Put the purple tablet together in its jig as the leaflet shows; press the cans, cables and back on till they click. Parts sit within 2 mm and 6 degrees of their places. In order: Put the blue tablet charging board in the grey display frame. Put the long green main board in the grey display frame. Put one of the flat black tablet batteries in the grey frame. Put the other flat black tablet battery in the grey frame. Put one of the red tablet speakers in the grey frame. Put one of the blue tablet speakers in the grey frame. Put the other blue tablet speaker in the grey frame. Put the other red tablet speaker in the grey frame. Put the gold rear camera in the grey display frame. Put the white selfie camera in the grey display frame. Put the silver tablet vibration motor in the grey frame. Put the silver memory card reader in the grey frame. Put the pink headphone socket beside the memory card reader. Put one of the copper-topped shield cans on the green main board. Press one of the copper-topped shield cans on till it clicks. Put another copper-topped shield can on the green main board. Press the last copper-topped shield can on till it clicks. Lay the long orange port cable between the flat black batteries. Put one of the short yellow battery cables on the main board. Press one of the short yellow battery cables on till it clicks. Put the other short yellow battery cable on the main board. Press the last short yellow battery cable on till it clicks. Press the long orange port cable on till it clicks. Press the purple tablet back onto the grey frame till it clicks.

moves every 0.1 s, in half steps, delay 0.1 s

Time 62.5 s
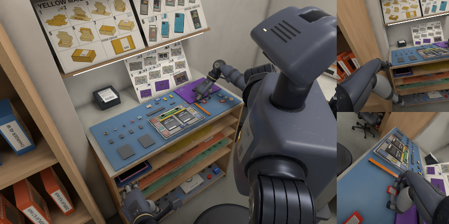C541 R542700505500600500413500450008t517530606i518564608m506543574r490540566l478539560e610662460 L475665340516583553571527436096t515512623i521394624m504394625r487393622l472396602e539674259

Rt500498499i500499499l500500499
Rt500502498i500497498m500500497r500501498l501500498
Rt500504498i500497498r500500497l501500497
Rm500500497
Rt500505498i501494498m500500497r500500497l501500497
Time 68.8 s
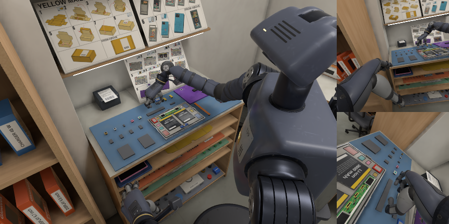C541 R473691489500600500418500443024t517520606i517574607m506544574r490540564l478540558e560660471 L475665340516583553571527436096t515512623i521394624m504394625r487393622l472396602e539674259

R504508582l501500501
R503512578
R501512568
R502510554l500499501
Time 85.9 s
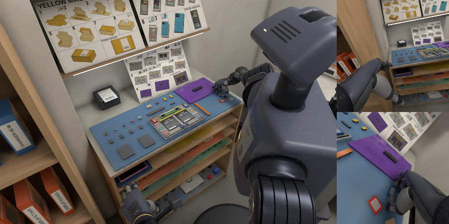C541 R568700519499600501438499578017t517525606i517570608m507544569r490540561l479539556e625667434 L475665340516583553571527436096t515512623i521394624m504394625r487393622l472396602e539674259

Rm500500497l500501498
R502500500
R502494500m500500497r500501497l500500498
R502482500500500498500
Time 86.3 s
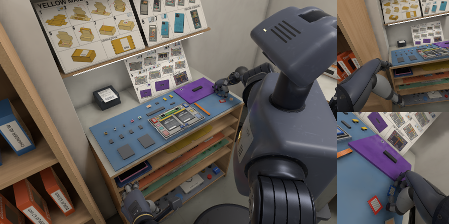C541 R569699518500600500438500578017t517525607i517569608m507544565r490540559l479540553e625667434 L475666340516583553571527436096t515512623i521394624m504394625r487393622l472396602e539674259

R500466500
R489462489t500506498m500501498r500501499l500501499
R474470466
R458478445500502500500
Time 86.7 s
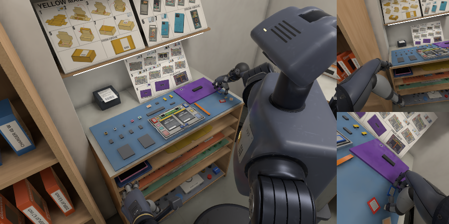C541 R566692515500600500438500578017t517524607i517569608m507545563r490542557l478541551e626666434 L475665340516583553571527436096t515512623i521394624m504394625r487393622l472396602e539674259

R443480428500504500500r500501499l500501499
R436484418
R434490416498502500500
R434498418498504500500
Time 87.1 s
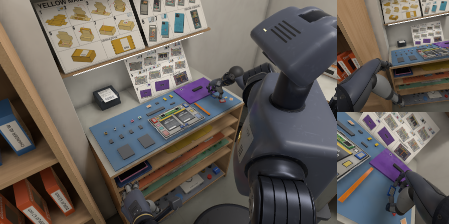C541 R553689498500600500440500580017t517524607i517569608m507545562r490542556l478542551e623670429 L475665340516583553571527436096t515512623i521394624m504394625r487393622l472396602e539674259

R434504418
R434510418500502500500
R434514418500502500500e481514485
R443516426498502500500e485510493
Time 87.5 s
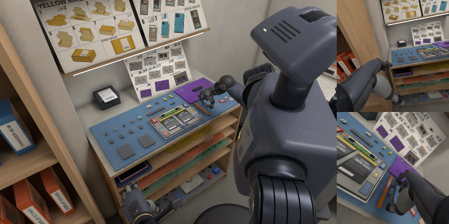C541 R540690482500600501442500581017t517524607i517569608m507545562r490542556l478542551e618674424 L475665340516583553571527436096t515512623i521394624m504394625r487393622l472396602e539674259

R456514445498502500500e488510499
R469510464e492504503
R485506479e496502500
R493504490e498502496
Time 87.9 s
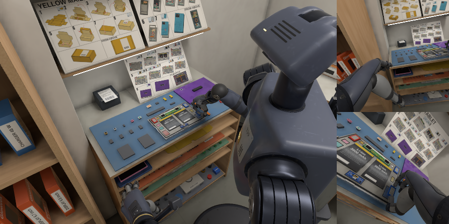C541 R532693471500600500443500582017t517524607i517569608m507545562r490542556l478542551e615676424 L475665340516583553571527436096t515512623i521394624m504394625r487393622l472396602e539674259

R498502496e500502498
hold
hold
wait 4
R500506500500498500500
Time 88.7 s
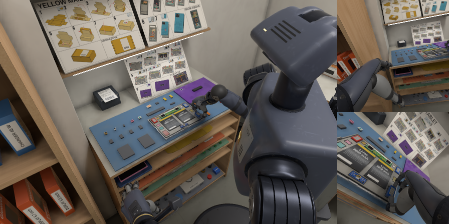C541 R531693470500600500442500582017t517524607i517569608m507545562r490542556l478542551e615676423 L475665340516583553571527436096t515512623i521394624m504394625r487393622l472396602e539674259

R502514500500494500500
R502514500
R500510500
R498508500
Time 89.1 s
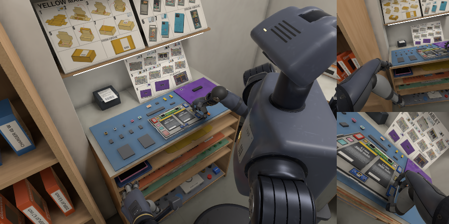C541 R532696470500600500440500580017t517524607i517569608m507545562r490542556l478542551e616676423 L475665340516583553571527436096t515512623i521394624m504394625r487393622l472396602e539674259

R500506500t501505498i501496499
Rt500502500i500499500
R500504500t500499500i500501500
Rt499497500i499502500
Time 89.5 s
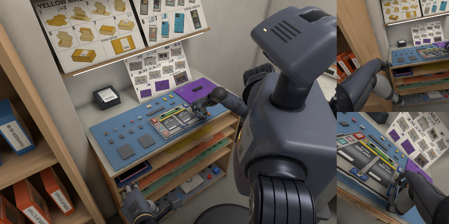C541 R531696470500600500440500580017t517524607i517569608m507545562r490542556l478542551e616676422 L475665340516583553571527436096t515512623i521394624m504394625r487393622l472396602e539674259

Ri500503500
hold
Rt500499500i500502500m500499503r500499502l500499501
Rm500499506r500497503l501497503
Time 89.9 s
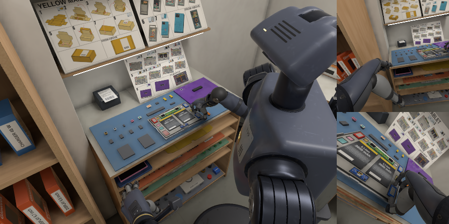C541 R531697470500600500440500580022t516522607i517572608m507545562r490542556l478542551e616676422 L475666340516583553571527436096t515512623i521394624m504394625r487393622l472396602e539674259

Rr500498506l500499504
Rm500500506r500499504l500499503
Rm500500506r500500503l501499506
R500498500r500500502
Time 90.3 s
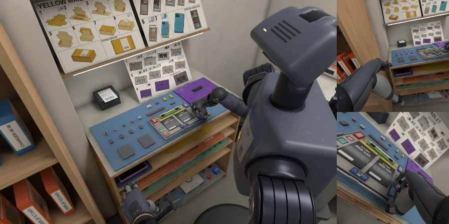C541 R531697470500600500440500580022t516521607i517572608m507544571r490540561l478539555e616676422 L475665340516583553571527436096t515512623i521394624m504394625r487393622l472396602e539674259

R500492500m500500503r500500502
R504484504r500500502
R521482519500508500500r500500502
R542482533500516500500t500504500i500496500r500500503
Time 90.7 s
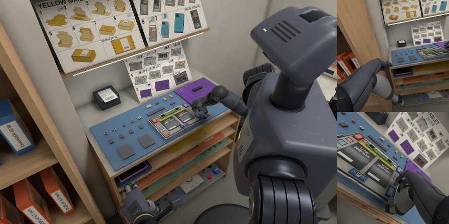C541 R532694471500600500441500581022t516521607i517572608m507544574r490540564l479539559e616675423 L475666340516583553571527436096t515512623i521394624m504394625r487393622l472396602e539674259

R557484546500522500500t500502499i500498499r500500502
R566486554500526500500t500504499i500496499m500500498r500501499l500501498
R568490555500528500500t501500500i500499500m500500501r499500500l500500501
R568494555500526500500t500501500i500497500m500499500l500501500e533476508
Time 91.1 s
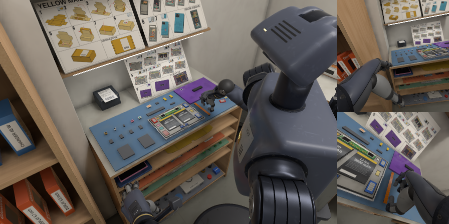C541 R545691482500600500456500590017t517525606i517569607m507544573r490540565l479539558e620673422 L475665340516583553571527436096t515512623i521394624m504394625r487393622l472396602e539674259

R568498555500526500500i500499501m500500501r500500501l500500501e543466515
R568504555502526500500t500501500i500498500e528476506
R568510555502526500500t501504499i501496499m500500498r500501498l500500499e512490495
R566512554500526498500t500501500i500501500m500500501r500500501l500500501e504496496
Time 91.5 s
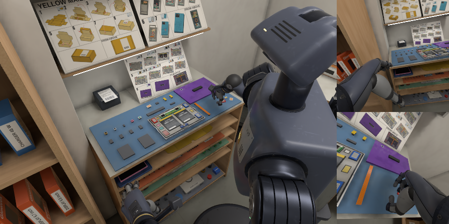C541 R560691494499600500475500597015t517525606i517567608m507544574r490540566l479539559e627668423 L475665340516583553571527436096t515512623i521394624m504394625r487393622l472396602e539674259

R555512544500522498500i500501500r500500501e502498498
R543512535502518500500l500500501
R528508522502512500500
R515504511500506500500
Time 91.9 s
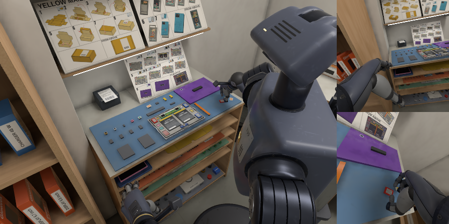C541 R571694504500600500491500600014t517526606i517567607m507544575r490540566l478539560e627668422 L475665340516583553571527436096t515512623i521394624m504394625r487393622l472396602e539674259

hold
R500500502
hold
hold
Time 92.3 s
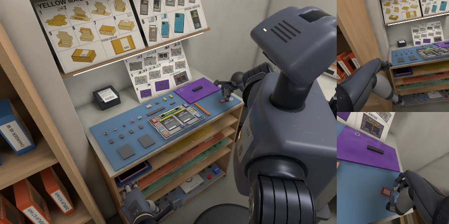C541 R572694504500600500491500600014t517526606i517567607m507544575r490540566l478539560e627668423 L475665340516583553571527436096t515512623i521394624m504394625r487393622l472396602e539674259

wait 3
R494514498500488500500
R488528499500476500500
R492528499500482500500
R498518500
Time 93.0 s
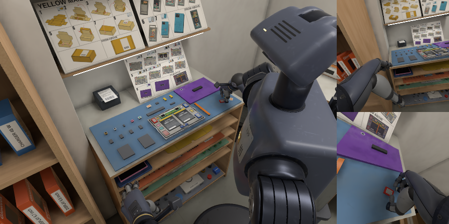C541 R571697504500600500483500598014t517526606i517567607m507544575r490540566l478539560e628667422 L475665340516583553571527436096t515512623i521394624m504394625r487393622l472396602e539674259

R500510500
R500506500
hold
hold
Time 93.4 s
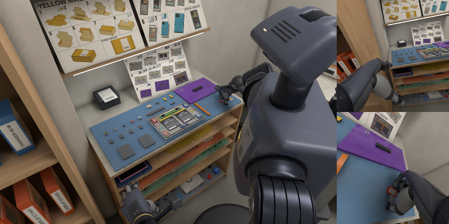C541 R570700504500600500480500598014t517526606i517567607m507544575r490540566l478539560e628667421 L475665340516583553571527436096t515512623i521394624m504394625r487393622l472396602e539674259

Rt500504500i500496500
Ri500495500
Rt501504500
Rt501503500i501495500
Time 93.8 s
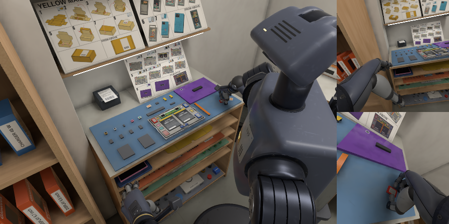C541 R570700504500600500480500598009t517529606i518564608m507544575r490540566l478539560e628667421 L475665340516583553571527436096t515512623i521394624m504394625r487393622l472396602e539674259

Rt501500500i500499500
Rt500500499i500498499m500500499r500500499l501500499
Rt500502498i501496497m500500497r500500497l501500497
Rt500504498i501496498
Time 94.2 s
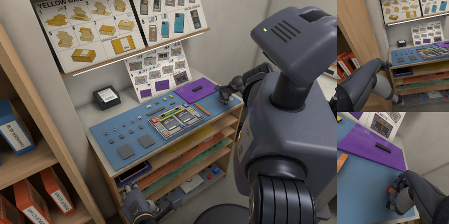C541 R570700504500600500480500598009t518529606i518562607m507544574r490540565l479539559e628667421 L475665340516583553571527436096t515512623i521394624m504394625r487393622l472396602e539674259

Rt500505498i501494498m500500497r500500497
Rm500500497r500500497l501500498
Rm500500497r500500497l501500498
Rm500500497r500500497l500500498
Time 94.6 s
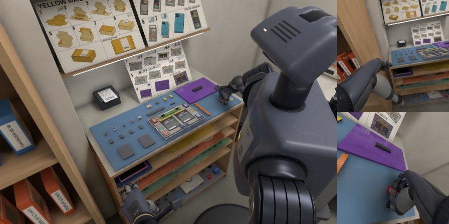C541 R570700504500600500480500598008t518530606i518563608m507544570r490540562l479539556e628667421 L475665340516583553571527436096t515512623i521394624m504394625r487393622l472396602e539674259

Rm500500497r500500497l500500498
R500500500
R500494500m500500497r500501497l500501498
R500484500
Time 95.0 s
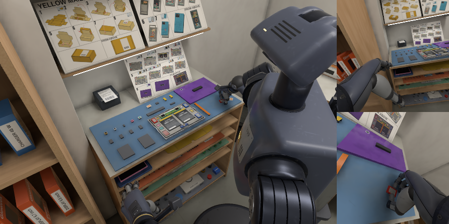C541 R570700504500600500480500598008t518530607i518563608m507544567r490540559l479539554e628667421 L475665340516583553571527436096t515512623i521394624m504394625r487393622l472396602e539674259

R500474500m500500497l500501498
R496468496500496500500
R479470483500484500500m500501498r499501499l500501499
R456476467500470498500
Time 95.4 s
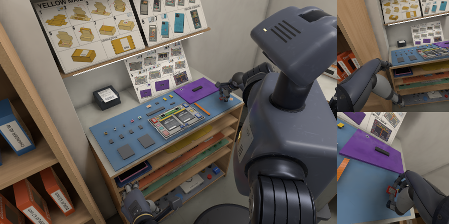C541 R568694503500600500475500597008t518530607i518563608m507544563r490541557l478541552e630665423 L475665340516583553571527436096t515512623i521394624m504394625r487393622l472396602e539674259

R435480452500458500500
R424482443500448500500r500502499
R420484439500444500500
R420486437498444500500e507480544
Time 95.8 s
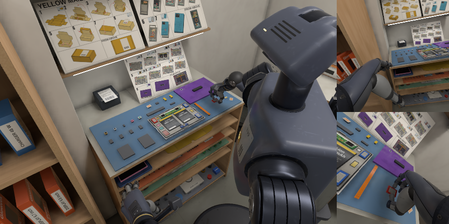C541 R553689491501600501442500581009t518530607i518563608m507545563r490543556l478541551e632662428 L475665340516583553571527436096t515512623i521394624m504394625r487393622l472396602e539674259

R418488438498444500500e504482554
R418492440500444502500
R418494440500444502500
R418496438498444500500
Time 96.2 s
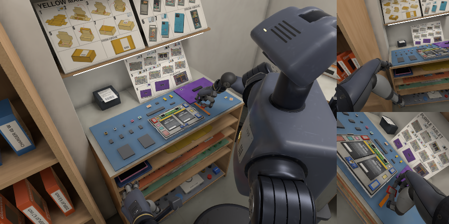C541 R535688477500600501413500550009t518530607i518563608m507545563r490543556l478541551e630659441 L475665340516583553571527436096t515512623i521394624m504394625r487393622l472396602e539674259

R418500438498444500500
R418502440498444502500
R418506440498444502500
R418508440500444500500
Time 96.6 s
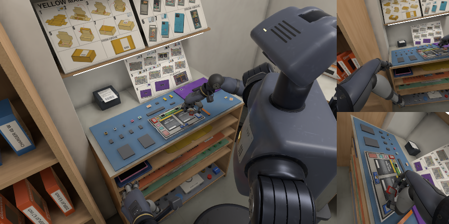C541 R517688463500600500400500509008t518530607i518563608m507545563r490543556l478541551e619657458 L475665340516583553571527436096t515512623i521394624m504394625r487393622l472396602e539674259

R418512440500444500500
R416514440498444502500
R418514442498446502500e399504547
R420514443498448502500e396516527
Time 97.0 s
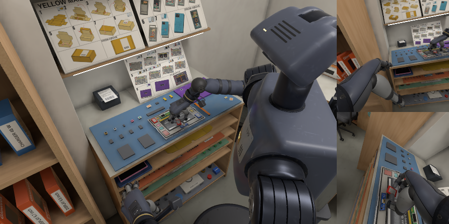C541 R502691451501600501404501472008t518530606i518563608m507545563r490543556l478541551e604655470 L475665340516583553571527436096t515512623i521394624m504394625r487393622l472396602e539674259

R433514453498456502500
R449510465500466502500
R470506478500480502500
R485502489498490502500
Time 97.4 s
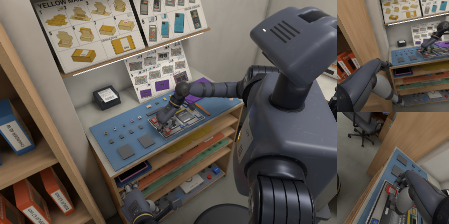C541 R489693441500600501416501445008t518530606i518563608m507545563r490543556l478541551e585658474 L475666340516583553571527436096t515512623i521394624m504394625r487393622l472396602e539674259

R494500494
hold
R498500500500500500500
hold
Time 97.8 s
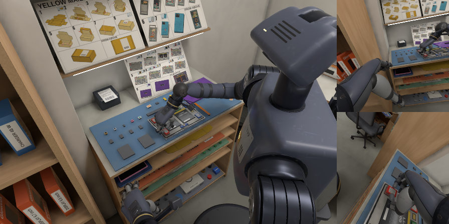C541 R488694440500600500418500443008t518530606i518563608m507545563r490543556l478541551e582659474 L475665340516583553571527436096t515512623i521394624m504394625r487393622l472396602e539674259

hold
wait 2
R500508502
R502514504
R502514502
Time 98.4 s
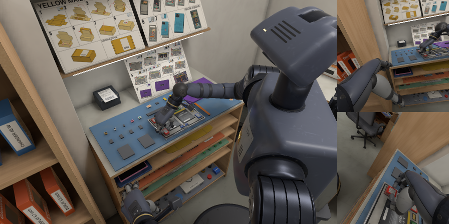C541 R488695441500600500418500443008t518530606i518563608m507545563r490543556l478541551e582660473 L475666340516583553571527436096t515512623i521394624m504394625r487393622l472396602e539674259

R500510500
R500508500
R500506500t499503499i501495498
R500506500t500501500i501498499
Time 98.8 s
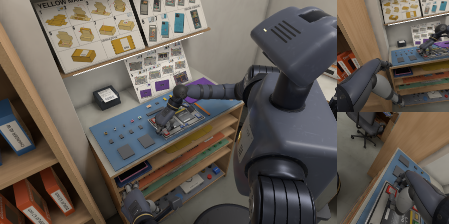C541 R488696441500600500418500443008t518530606i518563608m507545563r490543556l478541551e583660473 L475665340516583553571527436096t515512623i521394624m504394625r487393622l472396602e539674259

Rt500499500i500501500
Rt500497500i499502500
R500506500i499503500
Rt500497501
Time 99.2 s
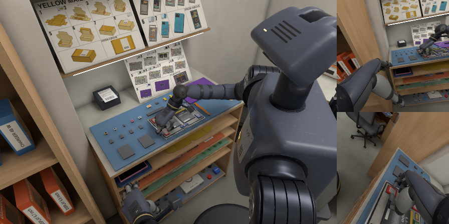C541 R488697441500600500418500443009t518530605i518564608m507545563r490543556l478541551e582660473 L475666340516583553571527436096t515512623i521394624m504394625r487393622l472396602e539674259

hold
Rt500497502
hold
Rt500497502
Rt500496502
hold
R502498502
R498490502500504500500t499496503
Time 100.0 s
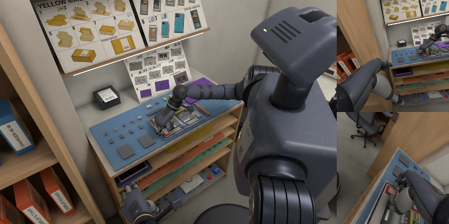C541 R488697441500600500418500443012t518528606i517566608m507545563r490543556l478541551e582660473 L475665340516583553571527436096t515512623i521394624m504394625r487393622l472396602e539674259

R474482502500516500500
R446476502500532500500t500503500i500497500m500499512r500497510l501498508
R426476503500544500500t500503498i500498499m500499511
R414480506500552500500t501506497i501495498m500500507r500498506l500499505
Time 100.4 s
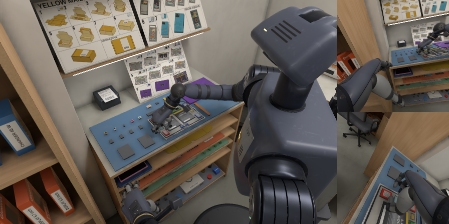C541 R482693441500600500411500454015t517525608i517566608m507544565r490542558l478541553e577662472 L475665340516583553571527436096t515512623i521394624m504394625r487393622l472396602e539674259

R410484506500556500500t500501499i500499500m499500503r500500503l500500502
R408486506502556502500t500502499i500497499m499500500r500500501
R408488506502556502500t500501501i500501501m500500502
R410492506502556500500t500501500i500499500m500500501
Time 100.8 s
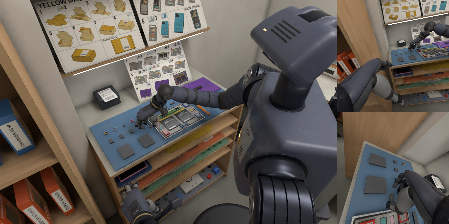C541 R463690442500600500400500493009t517529606i518562607m506543574r490540565l479539559e559668463 L475665340516583553571527436096t515512623i521394624m504394625r487393622l472396602e539674259

R410498506502556500500i500501501
R410502506502556502500t500501500
R410506506502556502500
R408510504502556500500
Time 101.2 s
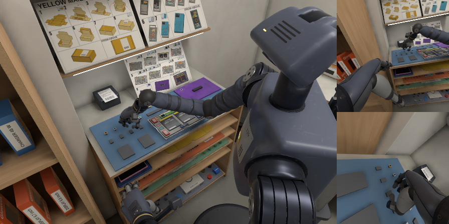C541 R443689444500600500406501535008t517530606i518563608m506543574r490540566l479539559e539669450 L475665340516583553571527436096t515512623i521394624m504394625r487393622l472396602e539674259

R408514504500556500500e406458444
R412516504502554502500e411444454
R426514507502546502500
R446510506502534502500
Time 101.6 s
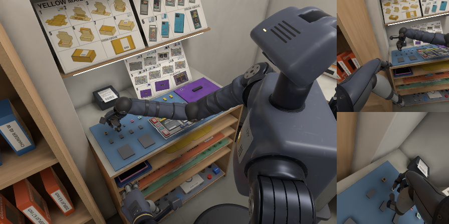C541 R421692444501600500431501573007t517531606i518563608m506543574r490540566l479539559e515657435 L475666340516583553571527436096t515512623i521394624m504394625r487393622l472396602e539674259

R468506502502522500500
R484504501502512500500
R494502500500504502500
R498502502
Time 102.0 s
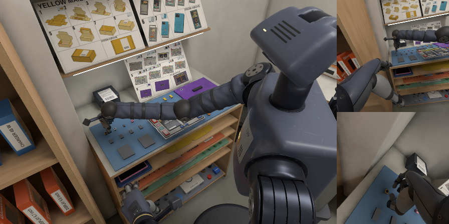C541 R414693445501600500443500582007t517531606i518563608m506543574r490540566l479539559e509652431 L475666340516583553571527436096t515512623i521394624m504394625r487393622l472396602e539674259

hold
hold
hold
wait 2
R496512496
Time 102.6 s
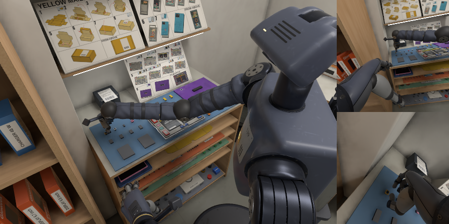C541 R414693445500600500443500582007t517531606i518563608m506543574r490540566l479539559e509652431 L475666340516583553571527436096t515512623i521394624m504394625r487393622l472396602e539674259

R491524493500502500500
R494524494
R498518498500500500500
R500510500
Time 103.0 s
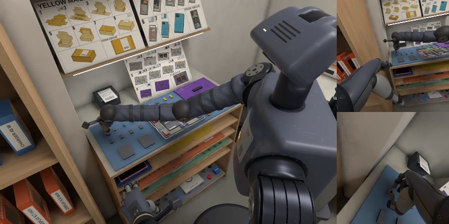C541 R413697444500600500443500582007t517531606i518563608m506543574r490540566l479539559e508651429 L475666340516583553571527436096t515512623i521394624m504394625r487393622l472396602e539674259

R500504500
R500502500
R500500500
Rt500504500i500496500
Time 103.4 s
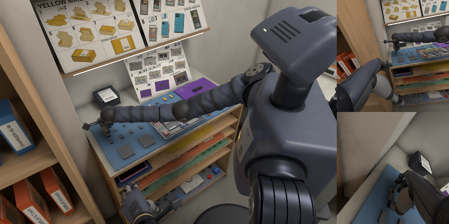C541 R413699444500600500443500582007t517531606i518563608m506543574r490540566l479539559e508651429 L475666340516583553571527436096t515512623i521394624m504394625r487393622l472396602e539674259

Rt500505500i500495500
Ri500495500
Ri501495500
Rt500498499i500498499
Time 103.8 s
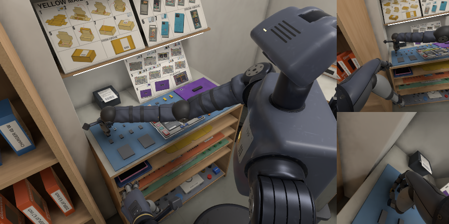C541 R413698444500600500443500582001t517535607i518559609m506543574r490540566l479539559e508651429 L475665340516583553571527436096t515512623i521394624m504394625r487393622l472396602e539674259

Rt501500498i501497497m500500498r500500499l500500499
Rt501502498i501497497m500500497r500500497l500500497
Rt501504498i501496498m500500497
Rt500505498m500500497r500500497
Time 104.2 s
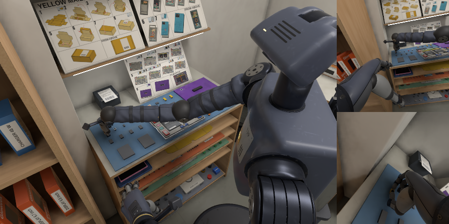C541 R413699444500600500443500582002t518534606i519558607m506543572r490540563l478539557e508651429 L475665340516583553571527436096t515512623i521394624m504394625r487393622l472396602e539674259

Ri500495498m500500497r500500497l501501498
Rt500505498m500500497l501501498
Rm500500497r500500497l501501498
R500492500
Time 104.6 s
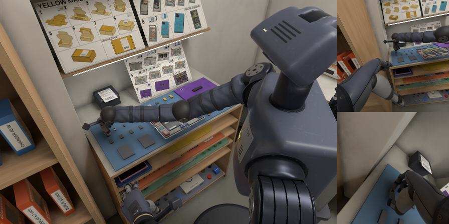C541 R413698444500600500443500582002t518534606i518558608m506543568r490540560l479540555e508651429 L475665340516583553571527436096t515512623i521394624m504394625r487393622l472396602e539674259

R500486500m500500497r500501497l500500498
R500482500
R504480502m500500497l500500498
R527476510
